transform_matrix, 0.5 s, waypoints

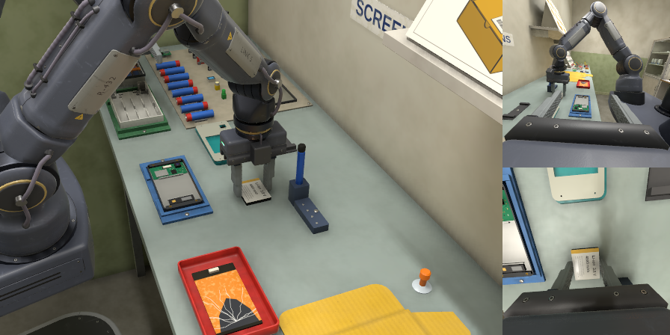R 451 -226 16, 0 0 -100, 98 -21 0, 49. L 371 100 164, -20 -98 0, -98 20 0, 94. Base. Camera -14 -908 640, 46 68 -58, 83 -55 1
right matrix: 0.211 0.977 0.000 0.451 0.977 -0.211 -0.005 -0.226 -0.005 0.001 -1.000 0.016; gripper: 0.049
left matrix: 0.002 -0.979 -0.204 0.371 0.001 0.204 -0.979 0.100 1.000 0.001 0.002 0.164; gripper: 0.094
base: 0.000 0.000 0.000

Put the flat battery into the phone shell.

right matrix: 0.211 0.978 0.000 0.440 0.978 -0.211 -0.005 -0.219 -0.004 0.001 -1.000 0.039; gripper: 0.043
left matrix: 0.002 -0.979 -0.204 0.371 0.001 0.204 -0.979 0.100 1.000 0.001 0.001 0.164
